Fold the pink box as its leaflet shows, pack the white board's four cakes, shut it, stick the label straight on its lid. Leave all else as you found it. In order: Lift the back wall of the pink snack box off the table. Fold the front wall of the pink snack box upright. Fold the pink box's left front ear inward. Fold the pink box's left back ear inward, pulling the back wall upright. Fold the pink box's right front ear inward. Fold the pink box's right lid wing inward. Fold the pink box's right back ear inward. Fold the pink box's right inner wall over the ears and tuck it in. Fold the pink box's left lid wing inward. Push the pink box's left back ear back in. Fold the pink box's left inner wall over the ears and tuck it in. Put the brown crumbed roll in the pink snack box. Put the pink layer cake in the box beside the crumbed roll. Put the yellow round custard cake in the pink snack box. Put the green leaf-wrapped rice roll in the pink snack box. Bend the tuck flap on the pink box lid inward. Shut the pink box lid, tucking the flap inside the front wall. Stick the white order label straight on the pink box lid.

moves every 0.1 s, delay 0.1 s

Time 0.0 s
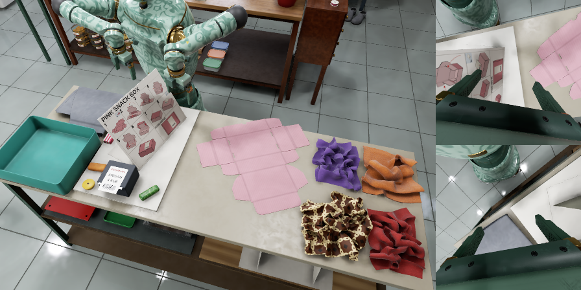C552 R383740553500600501577500436110e321673589 L452728500500600499577500436110e512659539

hold
B496499501
B484498503
R501499502 L501499502 B469497506
B455495508
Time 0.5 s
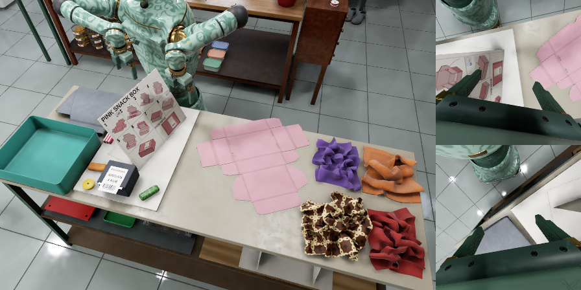C552 R385741556501600501577500436110e322673591 L455729503500600500577500437110e514659542

B446493510
B442493511
B443493511
B448494510
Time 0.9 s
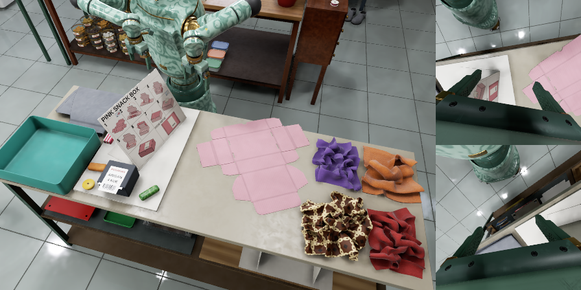C552 R400740575500600501579500439110e335673606 L471728524500600499579500439110e528659562

B457495508
B471496505
B488498502
B497502501
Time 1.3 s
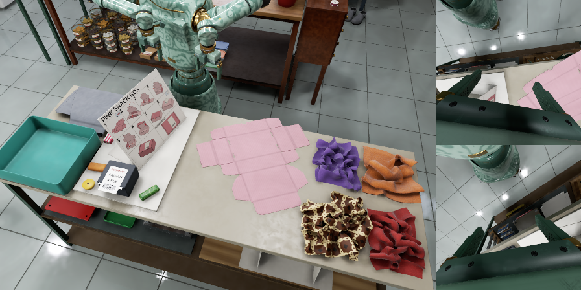C552 R410740589500600500580500440110e345673619 L483728539499600499580500441110e539659580

B500506502
B498510504
B496513506
B495517508
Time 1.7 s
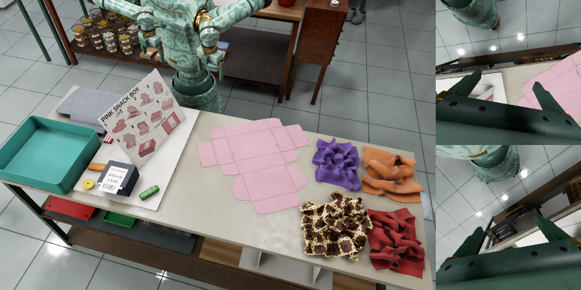C552 R413740586501600501581500441110e348673618 L486728537500600499581500441110e542659581

B495522509
B494526511
B492529512
B491532514
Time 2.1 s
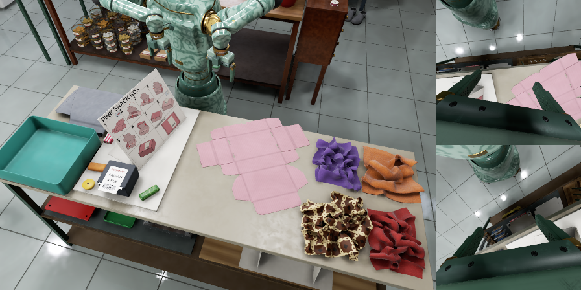C552 R425740581501600501582500443110e358673612 L499728535500600500583500444110e552659580

B490535515
B490538517
B489541518
B488544519
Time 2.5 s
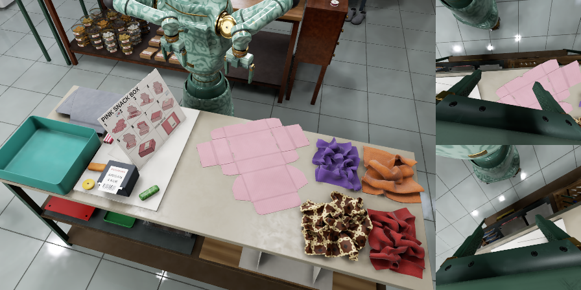C552 R443740575500600501585500447110e374673603 L519728532500600499585500447110e570659579

B488545519
B488547520
B487548521
B487548521
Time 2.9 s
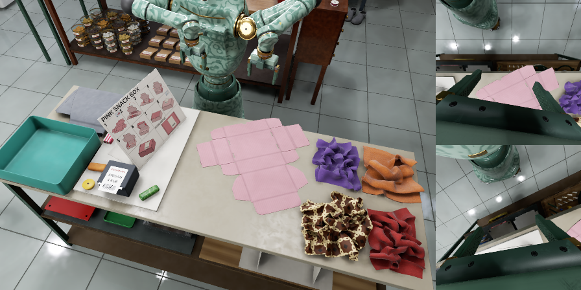C552 R471740566500600501588500453110e403673589 L550728528500600499588500453110e600659579

B486549521
B486551521
B486550521
B487550522
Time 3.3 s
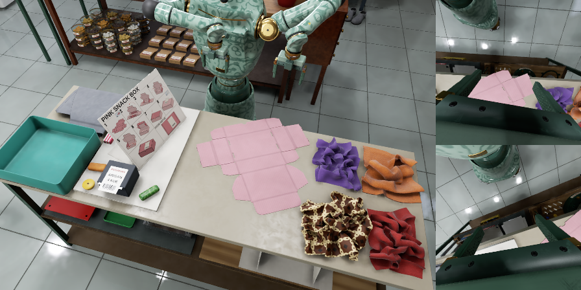C552 R495740561500600501591500458110e422673581 L575728528500600499591500458110e619659581

B487549522
B487548521
B487546519
B488544519
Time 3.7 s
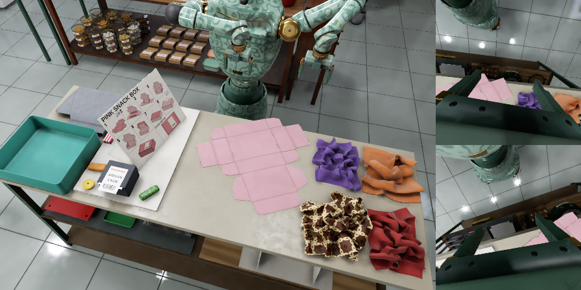C552 R521740557500600501593500464110e448673571 L604728528500600499593500464110e645659584

B489542518
B490540517
B490538516
B490535515
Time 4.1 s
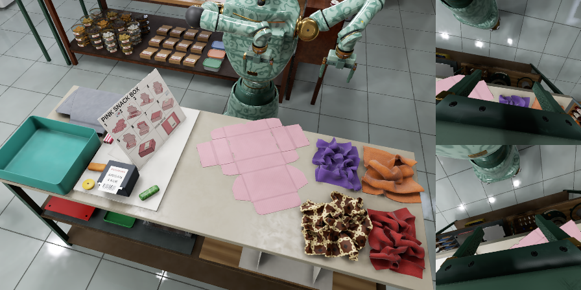C552 R544740554500600501595500469110e470673565 L628728530500600499595500469110e666659588

B491531514
B493528512
B494524510
B495521509
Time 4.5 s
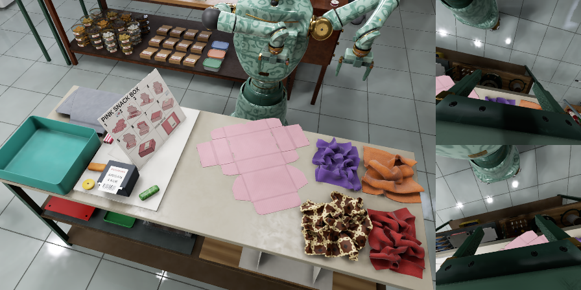C552 R562740553500600501596500473110e491673560 L647728532500600499596500473110e685659593

B495517508
B497513506
B498509503
hold
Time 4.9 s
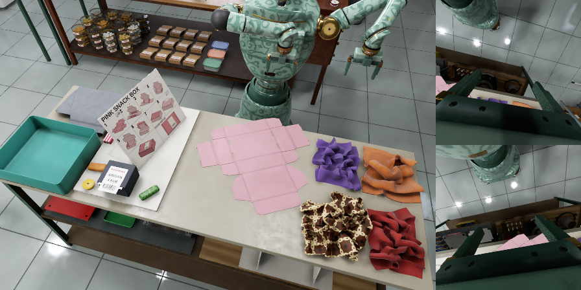C552 R569740553500600501597500475110e497673559 L655728534500600499597500475110e691659595

hold
hold
hold
hold
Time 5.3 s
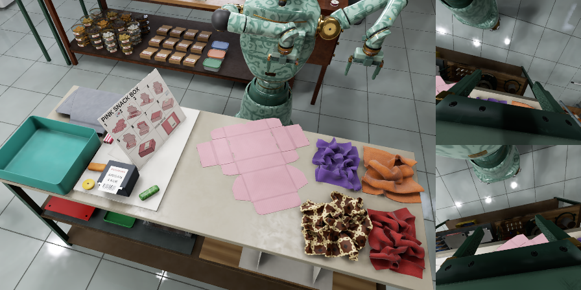C552 R570740553500600501597500475110e498673559 L655728534500600499597500475110e692659595

R498503479489499495460 L495504484492501504460
R495505457478499490460 L490509468485503508460
R494503449473498488460 L487510460481504510460
R495498450473496488460e470525500 L486507459480505510460
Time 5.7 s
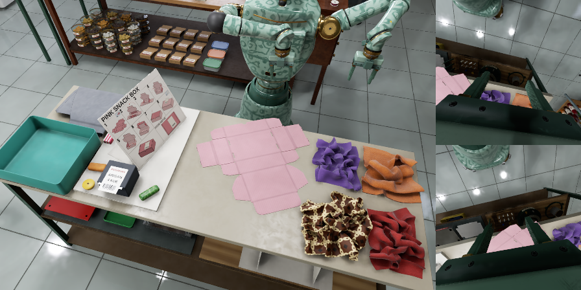C552 R569742541509598481596486477056e494675559 L653731525492599486596504472068e696665593

R496491453472495487460 L484504459479506510460
R496487456471494486470 L482501458478507510461
R496482462470493486500 L479497458476509510500
R497477468469491487500 L478494460475510509500
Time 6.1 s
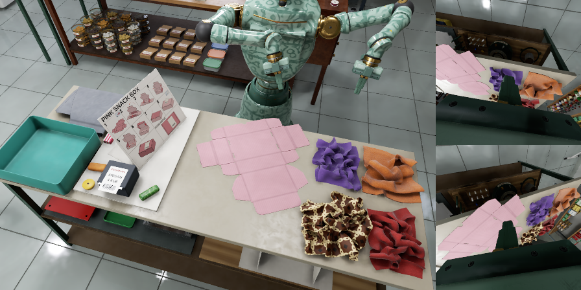C552 R567738522529579447592462495000e481687559 L646732508475588459592508461000e703679588

R496472474468489488500 L476490462473512507500
R495470480468488489500 L474486465472513506500
R493470489468487492500 L474483470471515504500
R493471496468486495500 L474482475470517501500
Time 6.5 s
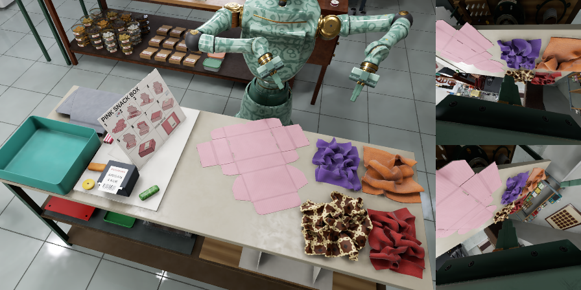C552 R565727512551543425583452529000e468702564 L635728492457564436583499444000e705691584

R492475501468485500500e474525523 L474482480468518497500
R490481503469484504500e476518524 L475483485467518494500
R489490504471484508500e478514524 L478484491466518489500
R488497503472485512500 L480486496466518485500
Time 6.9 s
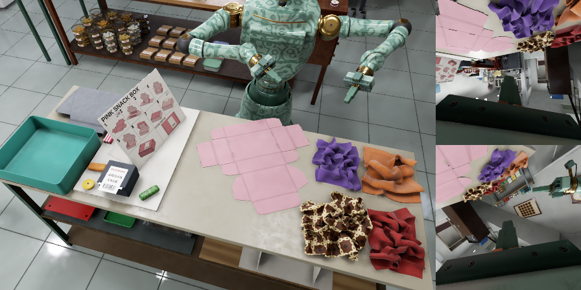C552 R562717512567510427573474563000e457712573 L625721485442535427564465432000e705697579

R487504500472486516500 L483489499466517480500
R486510497472487518500 L487493500465515476500
R484512493472487519500 L490495500463514473500
R483512490472487520500 L491494500462513471500
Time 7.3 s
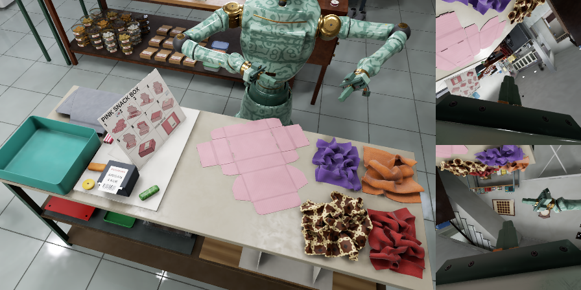C552 R556720511580500440559520578000e450717582 L618717484432517429531418451000e705701576

R482509488470488519500 L491494500461512469500
R482506487467488518500 L491494500460511469500
R483502486465488518500 L489494500460511470500
R485499487464489517500 L487494501462512472500
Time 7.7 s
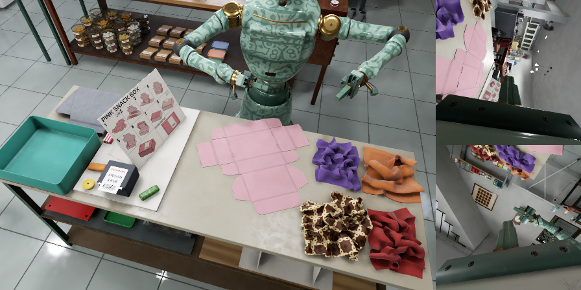C552 R548723506589500455533568566000e450725585 L614715485425509434485401505000e704704574

R490498490467490515500 L486495501468511477500
R494498493472492513500 L485496502475510482500
R496497494475493511500e505501495 L485497503479510485500e495514489
R496498494472492513500e509499489 L482498504477512483500
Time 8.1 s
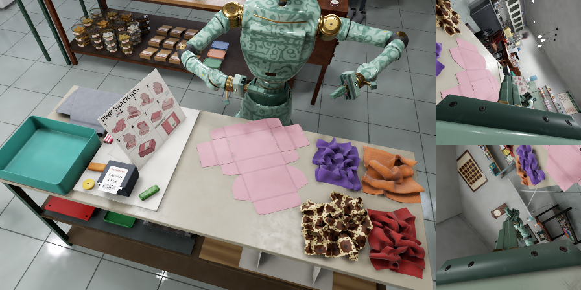C552 R544723501595502468509595531000e455731581 L608713485418505443461423550000e703708570

R497501492465490519500 L475503506472515479500
R498505490460488524500 L468503508469519477500
R498508489458487527500 L466508509470521476500
R498511488460486529500 L467512509473521476500
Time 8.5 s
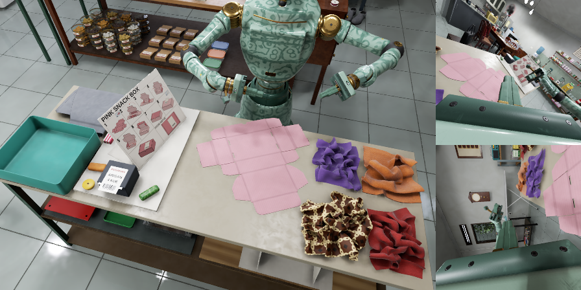C552 R542724497597516479480595478000e459728575 L597715488409512461459463584000e699716562

R496513487463486531500 L469515508476521475500
R493513484466487532500 L473516506479519475500
R489512481468487533500 L476516503481518476500
R485510480470488533500 L480515500483516476500
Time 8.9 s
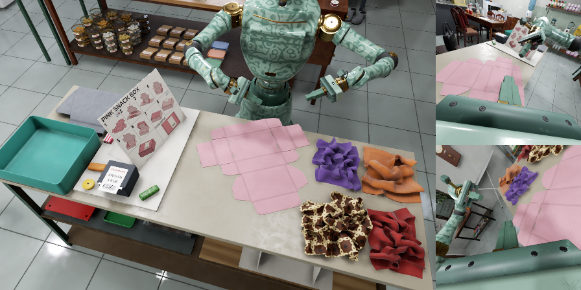C552 R540730491586547481455554429000e464717568 L585722490408535480482507598000e689720549

R482507478473489533500 L483514498485513476500
R480502477476489533500 L486512496486511477500
R478497476478490532500 L490509493487510477500
R476493476480491532500 L492506491487508478500
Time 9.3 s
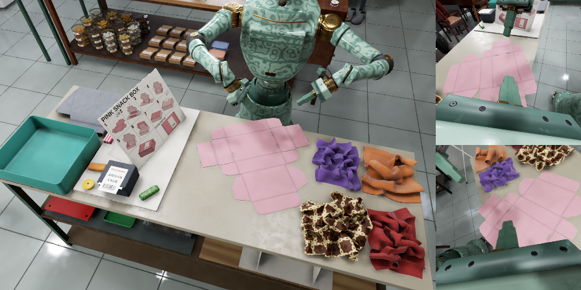C552 R531733480557576469459494409000e470701562 L577728488424563486510533594000e676714535

R473489476481492532500 L493503490488506478500
R478488481485494525500 L496500491491504483500
R489492490492497513500 L499498495495501491500
R498497498498500504500 L500499499498500497500
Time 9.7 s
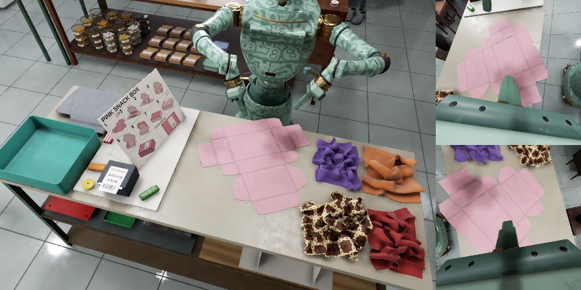C552 R522729472533584456475463411000e474693561 L575729484439577482525540588000e669708530

R501499501
hold
hold
L500500501
L500500502
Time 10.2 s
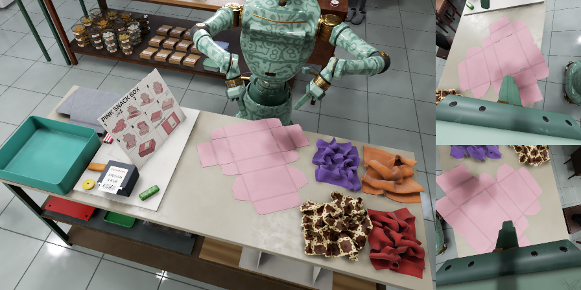C552 R522729472531584456475463411000e474692561 L575729484440578481525541588000e668707529

R501500502
hold
R500499501 L500499501
hold
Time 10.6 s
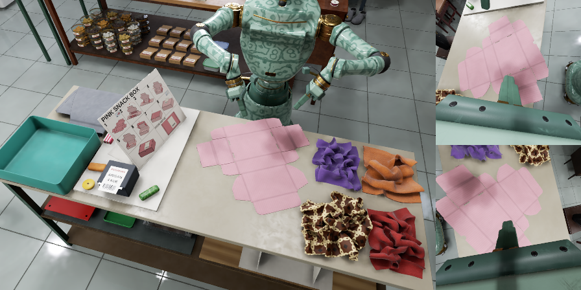C552 R523729472531584456474463411000e474692561 L575729485440578481525541588000e668707530

hold
R500504500e499503499 L500504500e500504499
R500513500e497511497 L500512500501500500500e500513497
R499522499501500500500e494519496 L499521499e501522495
R499527499e492524494 L499526499e502527494
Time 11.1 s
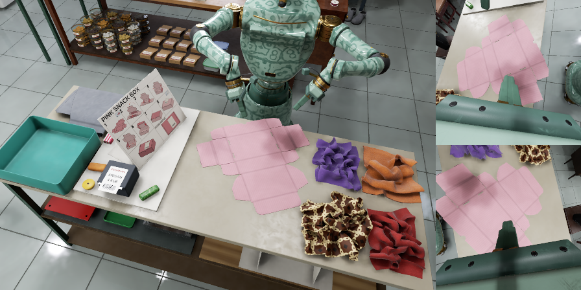C552 R523732472531584456475463411000e474694561 L575731485440578481525540588000e668709529

R500526499e491525494 L500526500e502528494
R501522500e491523495 L500522501e502526494
R500519501e492522495 L500520501e502525494
R500518501e492521495 L500519501e501523494
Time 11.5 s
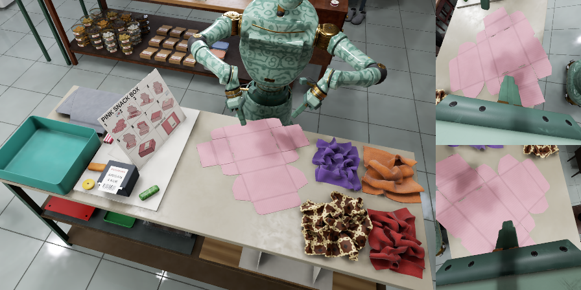C552 R522743471531584457474463410000e470704558 L575742484440578481525540588000e669721526

R501518501e492520495 L500517500e501522494
R501517501e492519495 L500516501e501522494
R500516501e492520495 L500516502e502523494
R500513502e492519495 L500514502e502522493
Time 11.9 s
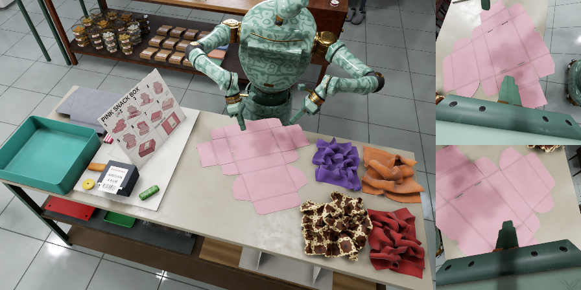C552 R522752471531584456474463411000e466715556 L575752484440578481525540588000e670733523

Re493514496 L501508502e501517494
R501500502499500500500 L500500502
R501497502
L500499502
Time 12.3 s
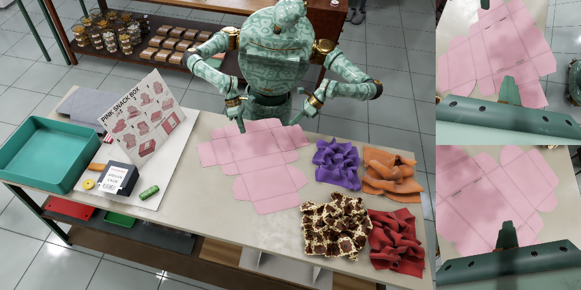C552 R522755472531584456474463411000e464719555 L575754484440578481525540588000e670737521

L500502500500500500500
hold
R498509492 L498509492
R493527473500499500500 L494528473
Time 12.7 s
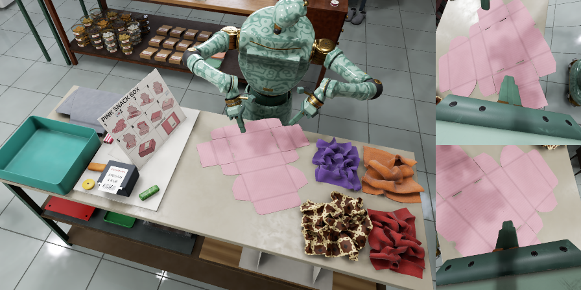C552 R522755472531584456474463411000e464719555 L575754485440578481525540588000e670737522

R491535466 L493536465499501500500
R494523479 L496523478
hold
hold
